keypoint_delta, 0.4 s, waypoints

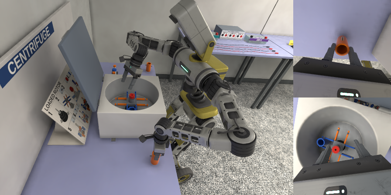R -54 598 826, -31 92 -23, -58 1 81, 72. L 128 766 485, 0 100 0, 6 0 100, 41. Base. Camera 1585, 7 64 76, 99 -10 0

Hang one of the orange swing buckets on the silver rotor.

R484484594513507510511506508 L492453515506500490494499506 B500500500
